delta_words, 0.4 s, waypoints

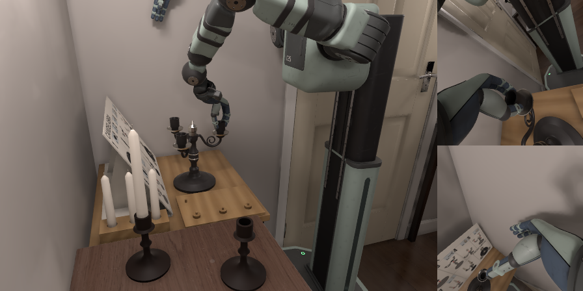R -196 -24 1071, -25 89 -39, -36 28 89, 81, tips 13 -10 103, 18 89 104, 3 90 105, -11 90 102. L 2 314 948, 1 100 0, -63 0 -78, 24, tips 13 -22 104, 19 -59 105, 4 -58 105, -8 -36 46. Base. Camera 515, 0 38 93, 100 1 0

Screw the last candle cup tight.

R left 1 away 1 tipaway 0 L right 1 away 1 ccw 29 open 2t500501500i500500500m499499500r500500500 B500500500
